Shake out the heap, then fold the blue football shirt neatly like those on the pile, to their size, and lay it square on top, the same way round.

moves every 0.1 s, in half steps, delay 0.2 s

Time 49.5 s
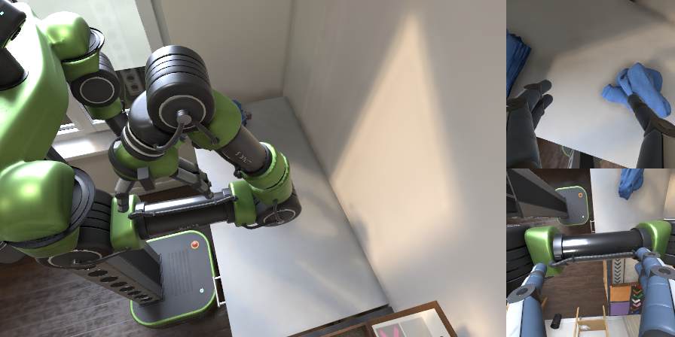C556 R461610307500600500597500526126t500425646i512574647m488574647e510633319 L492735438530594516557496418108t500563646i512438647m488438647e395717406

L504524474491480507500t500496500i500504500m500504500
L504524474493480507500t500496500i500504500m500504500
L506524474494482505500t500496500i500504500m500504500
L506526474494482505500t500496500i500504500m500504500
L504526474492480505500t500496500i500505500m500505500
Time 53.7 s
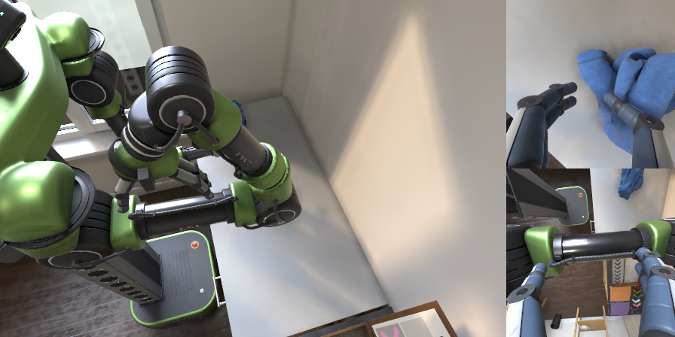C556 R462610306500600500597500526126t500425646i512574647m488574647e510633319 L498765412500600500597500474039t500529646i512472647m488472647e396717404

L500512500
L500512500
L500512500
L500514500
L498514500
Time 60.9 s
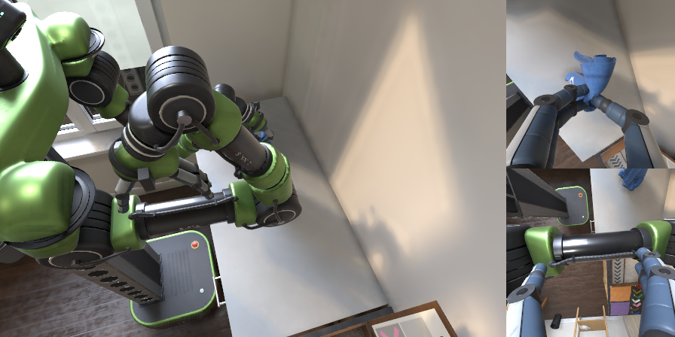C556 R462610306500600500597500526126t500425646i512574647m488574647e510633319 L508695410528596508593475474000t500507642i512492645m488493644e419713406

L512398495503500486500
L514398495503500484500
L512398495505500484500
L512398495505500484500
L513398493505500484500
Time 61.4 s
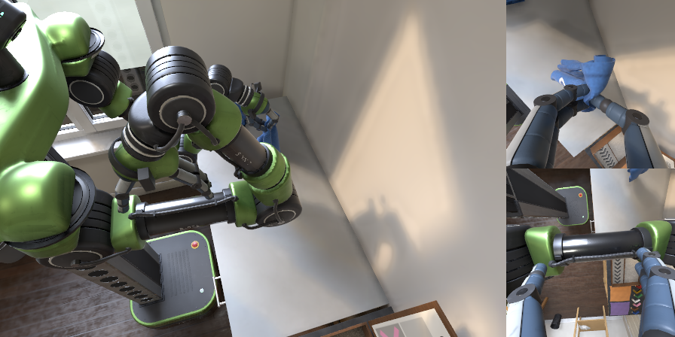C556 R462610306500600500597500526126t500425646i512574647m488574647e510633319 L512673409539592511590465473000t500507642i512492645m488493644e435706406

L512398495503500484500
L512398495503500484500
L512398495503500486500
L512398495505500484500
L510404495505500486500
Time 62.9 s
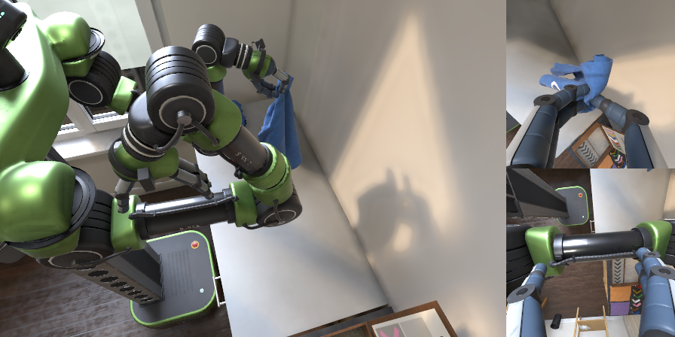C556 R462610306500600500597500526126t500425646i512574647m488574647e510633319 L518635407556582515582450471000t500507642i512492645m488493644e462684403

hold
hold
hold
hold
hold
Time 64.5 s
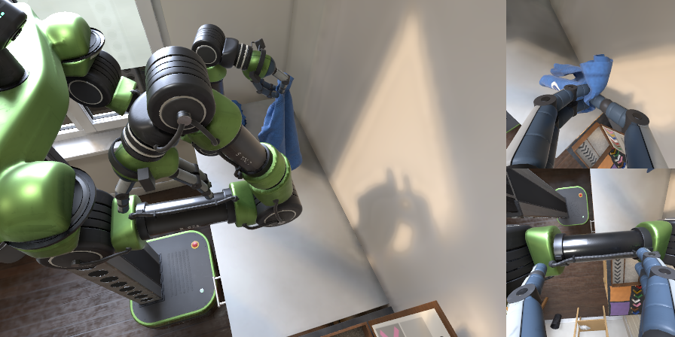C556 R462610306500600500597500526126t500425646i512574647m488574647e510633319 L518635407556582515582450471000t500507642i512492645m488493644e462684403

R485506511497522532500t500504501i500497501m500497501
R491506513497524536500t500502500i500499500m500499500
R493506515499526536500t500503501i500497501m500497501
R495504516499526536500t500500499i500499499m500499499
R496504518497526536500t500503501i500498501m500498501
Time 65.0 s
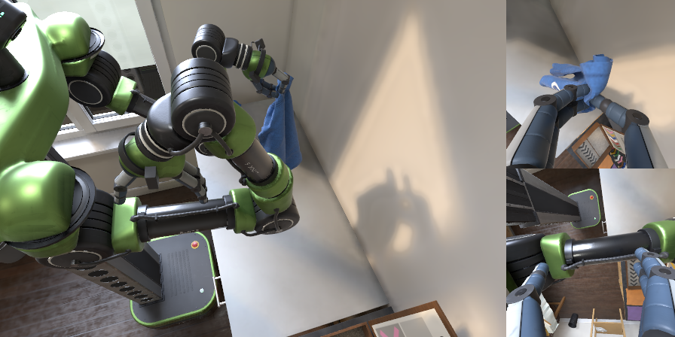C556 R459611309480598499597520513125t500429646i512571647m488571647e509643315 L518635407556582515582450471000t500507642i512492645m488493644e462684403

R498502518497526536500t500500499i500499499m500499499
R502504520497526536500t500503501i500498501m500498501
R504502520497526536500t500500499i500499499m500499499
R506502521497524536500t500504501i500498501m500498501
R508502521497524536500t500500499i500499499m500499499
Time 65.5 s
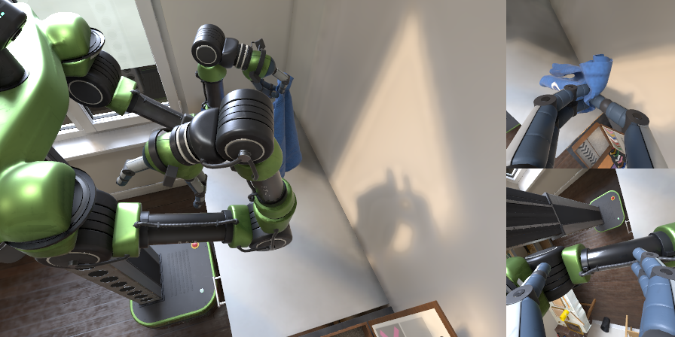C556 R459611312457590503590543495121t500430646i512568647m488568647e507654311 L518635407556582515582450471000t500507642i512492645m488493644e462684403

R510502523497526536500t500504501i500498501m500498501
R514502523497526538500t500500499i500499499m500499499
R516504523499526536500t500504500i500498500m500498500
R520504522499526536500t500500499i500499499m500499499
R522506522497526536500t500502500i500499500m500499500
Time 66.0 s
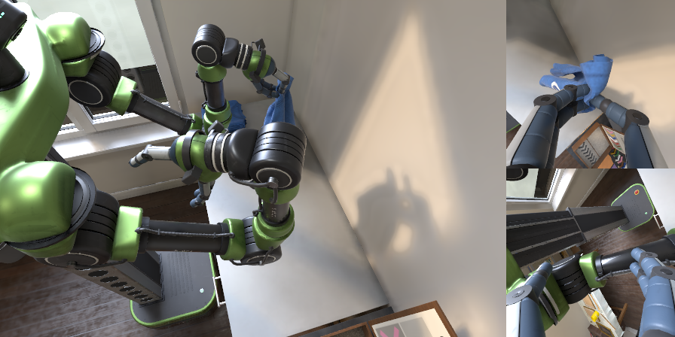C556 R461612317435575511572565478115t500434646i512566648m488566648e502666306 L518635407556582515582450471000t500507642i512492645m488493644e462684403

R524506522497526536500t500506501i500495501m500495501
R528508523497524536500t500499500i500500499m500500499
R530510523497524536500t500499499i500501499m500501499
R532512521497524536500i500501499m500501499
R534514521497526536500t500499500
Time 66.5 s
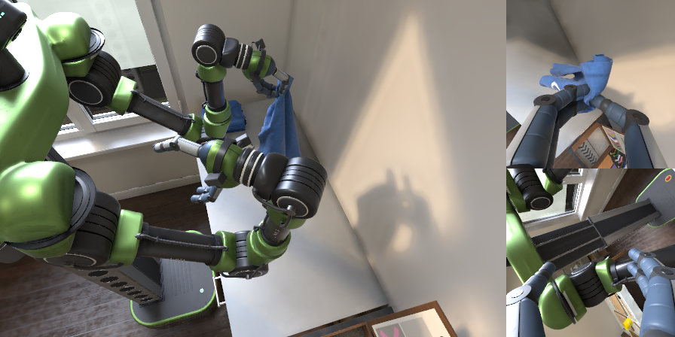C556 R467613322419553525544583464109t500437646i512563647m488563647e494681300 L518635407556582515582450471000t500507642i512492645m488493644e462684403

R536514519497526536500t500504501i500496501m500496501
R538518519497526536500t500501500i500499500m500499500
R538520519495526534500t500504501i500497501m500497501
R540524522495524534500t500501500i500499500m500499500
R540528522493524532500t500503500i500497500m500497500
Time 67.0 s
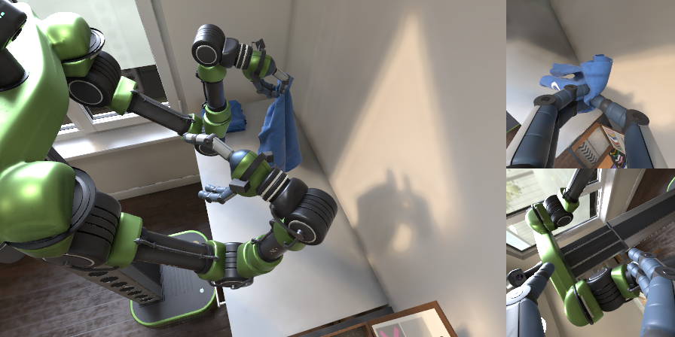C556 R474615327414533538515589457107t500438646i512562647m488562647e486689297 L518635407555582515582450471000t500507642i512492645m488493644e462684403

R540532524493526530500t500501499i500499499m500499499
R538536525492526527500t500504500i500497500m500497500
R538538527490526525500t500500499i500499500m500499500
R535542531488526523500
R535546533486526521500t500499500
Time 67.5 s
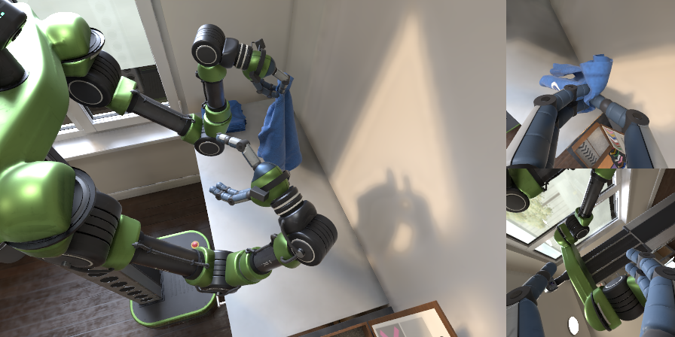C556 R485622332417513554483586453100t500441646i512559647m488559647e475699295 L518635407555582515582450471000t500507642i512492645m488493644e462684403

R533548533484526519500i500499500m500499500
R533550533482524519500t500501500i500501500m500501500
R531554531482524519500t500505500i500497500m500497500
R531556531482524519500t500502500
R530558529482526519500t500505500i500495500m500495500
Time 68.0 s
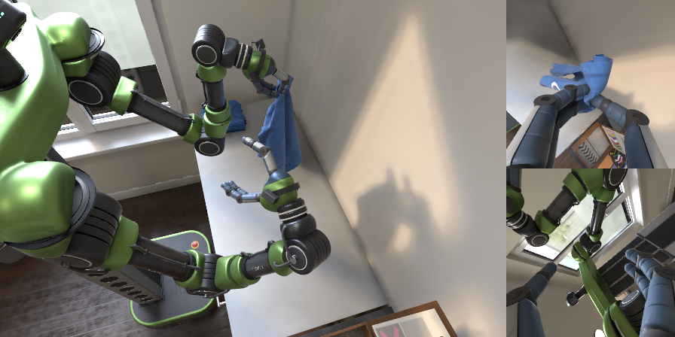C556 R493632340427508568461576449100t500441646i512558647m488558647e467704295 L518635407556582515582450471000t500507642i512492645m488493644e462684403

R530560527480526518500t500501500i500498500m500498500
R528562525480524518500t500504500i500498500m500498500
R528564523481524516500t500501500i500499500m500499500
R528566519481524516500t500499500
R527568516481524516500t500501500
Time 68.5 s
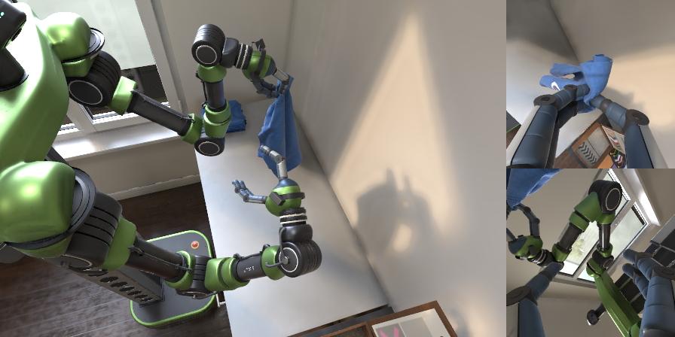C556 R500644345438508578443564448092t500445645i512554647m488554647e460708295 L518635407556582515582450471000t500507642i512492645m488493644e462684403

R525570514478522518500t500499500i500499500m500499500
R523572514478522518500t500501500i500500499m500500499
R521574512478522518500t500504500i500497500m500497500
R519574510479522516500t500502500
R518576506479522516500t500505500i500496500m500496500
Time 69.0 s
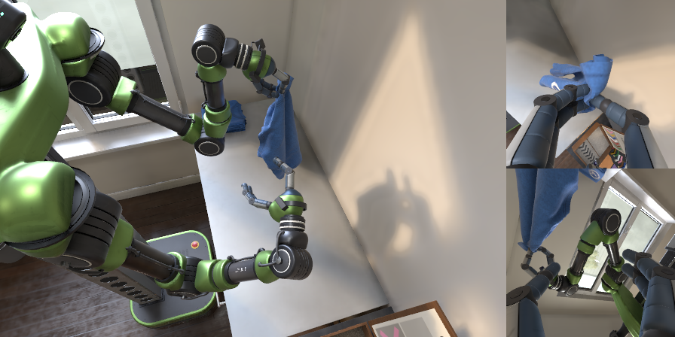C556 R508661349452513587425545451090t500446645i512553646m488553646e450712295 L518635407556582515582450471000t500507642i512492645m488493644e462684403

R514578503479522516500t500501500i500499500m500499500
R512580499478522518500i500499500m500499500
R510580499478522518500i500499500m500499500
R508580497479522516500
R506580495477520516500t500501500
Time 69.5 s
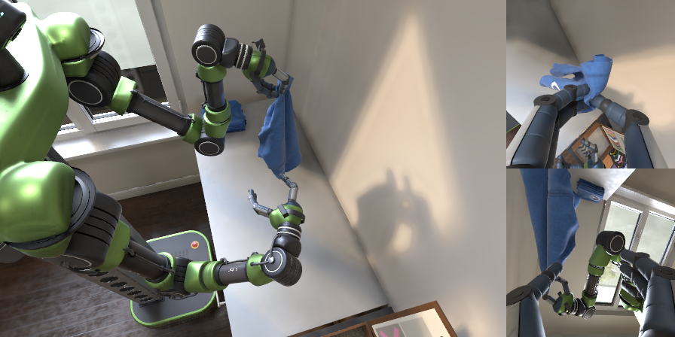C556 R512678350464521591413527459083t500450645i512550646m488550646e441715296 L518635407556582515582450471000t500507642i512492645m488493644e462684403

R503582490477520516500t500504500i500497500m500497500
R501578490479518516500t500501500i500499500m500499500
R499554492485514511500i500499500m500499500
hold
hold
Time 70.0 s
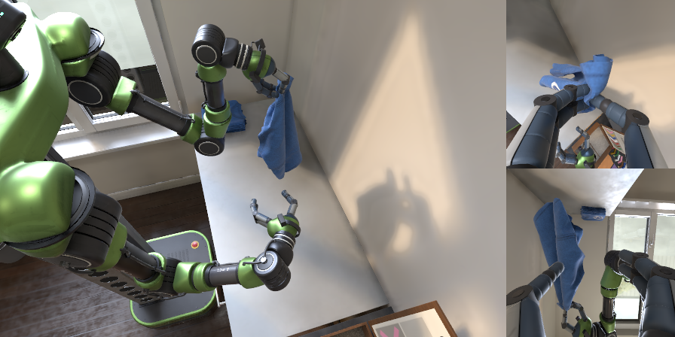C556 R514695349473531591406511469079t500452645i512548646m488548646e434716296 L518635407556582515582450471000t500507642i512492645m488493644e462684403

R498500500498500500500
hold
hold
R490502505508512499500i500499500m500499500
R481506510516524495500t500501500
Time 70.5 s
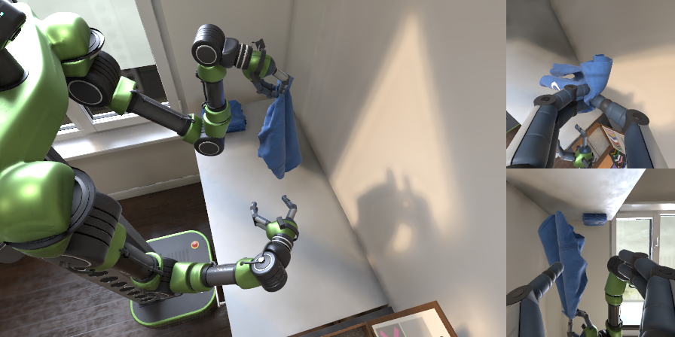C556 R514698348475534591405508471080t500451645i512548646m488548646e432716296 L518635407556582515582450471000t500507642i512492645m488493644e462684404

R475510514522532496500t500504500i500496500m500496500
R477510514524532496500t500501500i500499500m500499500
R481512514522532498500t500504500i500496500m500496500
R484512517522530500500t500501500i500499500m500499500
R486514517520530500500t500500499
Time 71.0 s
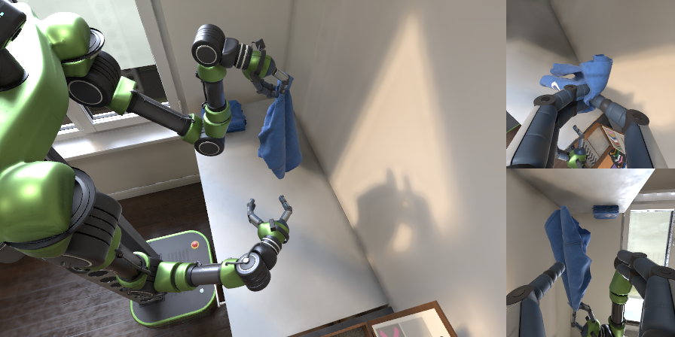C556 R511700350493522597401512490076t500453645i512546646m488546646e413717297 L518635407556582515582450471000t500507642i512492645m488493644e462684403

R486514517520528500500t500499500
R484514517518526500500
R484512519516526501500t500501500i500499500m500499500
R484512519514524501500t500501500
R486512521512522501500
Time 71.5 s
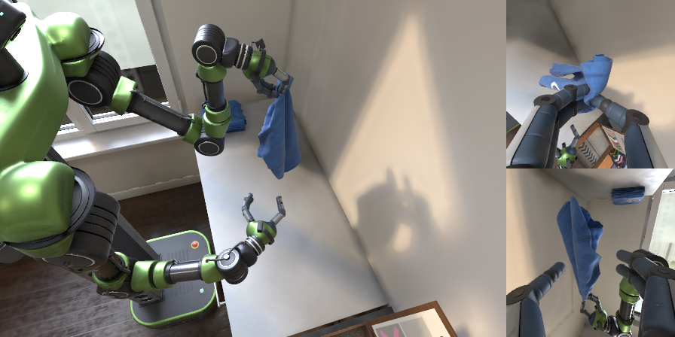C556 R509702354512509599401512511074t500453645i512545646m488545646e400715295 L518635407555582515582450471000t500507642i512492645m488493644e462684404

R488512521512522499500t500501500
R488512521512520499500i500499500m500499500
R488512521510520499500t500505500i500496500m500496500
R488512521510518501500t500501500i500499500m500499500
R488512523508518501500t500504500i500497500m500497500
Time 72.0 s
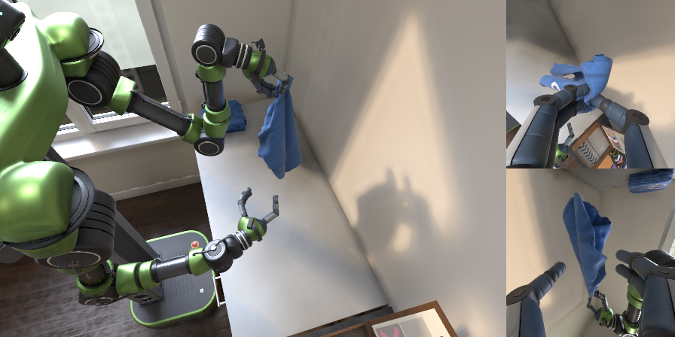C556 R507705359530499595405510530072t500455645i512544646m488544646e389712288 L518635407556582515582450471000t500507642i512492645m488493644e462684404

R488514523508518501500t500500501i500499500m500499500
R490512525506518499500t500500501
R490512523506516499500
R490512525506516501500t500500499
R490512525506516501500t500500499
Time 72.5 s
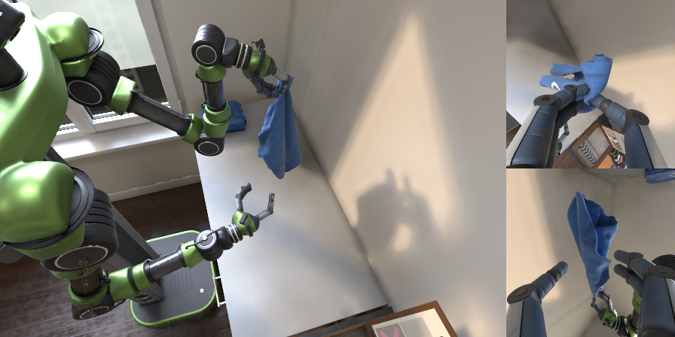C556 R505708364543493590410508543067t500457646i512541646m488541646e389711280 L518635407556582515582450471000t500507642i512492645m488493644e462684404

R492512527506516501500t500503499i500497500m500497500
R492512527504518500500t500501500i500499500m500499500
R492512527504518500500t500504500i500497500m500497500
R492510527506518501500t500501500i500499500m500499500
R491512529506518501500
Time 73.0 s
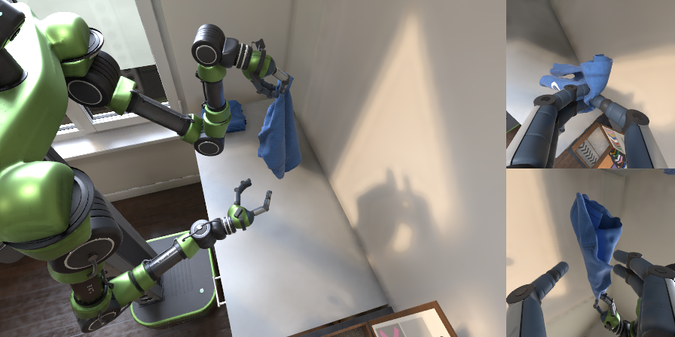C556 R504711369554490584416505554064t500459645i512540646m488540646e395712275 L518635407556582515582450471000t500507642i512492645m488493644e462684404

R491512531504518500500t500501500i500499500m500499500
R493512532504520500500t500500501
R493510532504520500500t500501500
R493512532504522500500
R493510532504520502500
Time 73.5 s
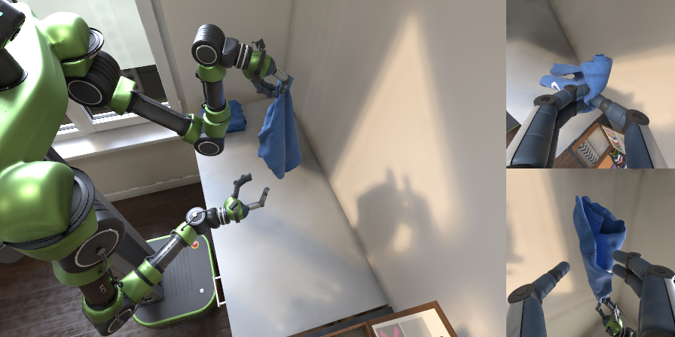C556 R503713375565487575425503566061t500460646i512539646m488539646e405714275 L518635407556582515582450471000t500507642i512492645m488493644e462684404

R494506522504514502500
hold
R498500504500502500500
hold
hold
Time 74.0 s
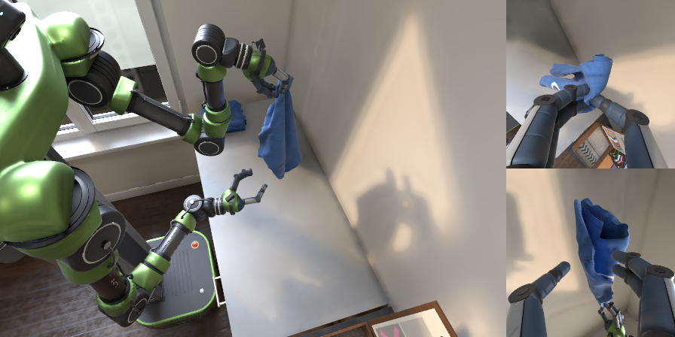C556 R503715380573486567433500574060t500461645i512539646m488539646e410715279 L518635407556582515582450471000t500507642i512492645m488493644e462684404

hold
hold
hold
R496498500
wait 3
R509496509t500501500
R520492520t500504500i500497500m500497500
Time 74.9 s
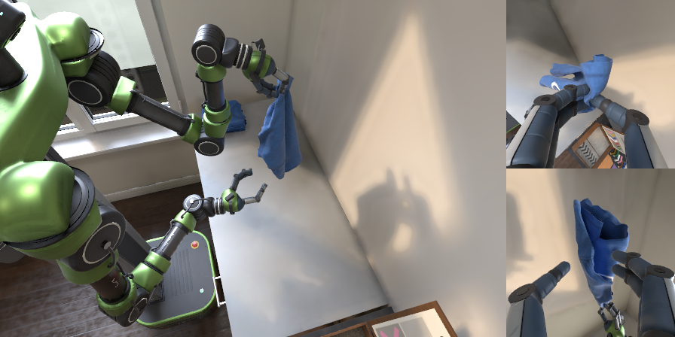C556 R503715380573486567433501574060t500461645i512539646m488539646e410715279 L518635407556582515582450471000t500507642i512492645m488493644e462684404

R530490527t500502500
R532490529t500505500i500496500m500496500
R534490529t500501500i500498500m500498500
R534490529500502500500t500504500i500497500m500497500
R533490531t500499500i500499500m500499500
